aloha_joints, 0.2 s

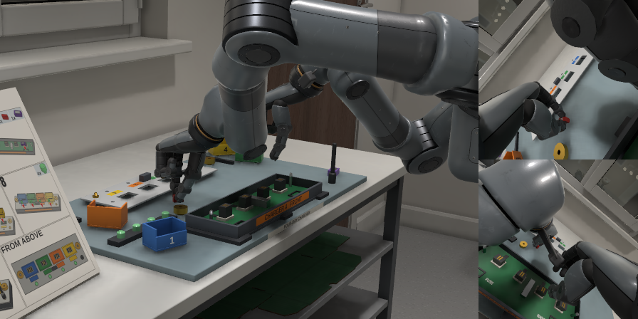R joints 37 15 -50 123 5 -110 64, 483 27 120, 4 3 -100, 100 -1 4, 26, tips 17 26 123, 25 68 125, 6 68 124, -13 40 67. L joints 91 62 -114 113 29 -42 89, 616 113 39, 15 9 -98, -95 30 -11, 0, tips 16 -36 123, 24 -54 125, 6 -45 64, -13 -42 57. Torso joints 514. Base. Camera -139 1297 476, 45 -85 -26, -88 -48 4
[1.597, 1.081, -1.991, 1.974, 0.508, -0.741, 1.551, 0.00, 0.016, -0.036, 0.123, 0.024, -0.054, 0.125, 0.006, -0.045, 0.064, -0.013, -0.042, 0.057, 0.640, 0.266, -0.867, 2.142, 0.088, -1.928, 1.118, 0.27, 0.017, 0.026, 0.123, 0.025, 0.068, 0.125, 0.006, 0.068, 0.124, -0.013, 0.040, 0.067, 0.514, 0.000, 0.000, 0.000]

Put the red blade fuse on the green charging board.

[1.591, 1.077, -1.990, 1.970, 0.503, -0.741, 1.553, 0.00, 0.018, -0.042, 0.121, 0.023, -0.046, 0.122, 0.006, -0.045, 0.064, -0.013, -0.041, 0.057, 0.641, 0.266, -0.866, 2.141, 0.088, -1.928, 1.117, 0.27, 0.017, 0.025, 0.123, 0.025, 0.068, 0.125, 0.006, 0.068, 0.124, -0.013, 0.040, 0.066, 0.514, 0.000, 0.000, 0.000]
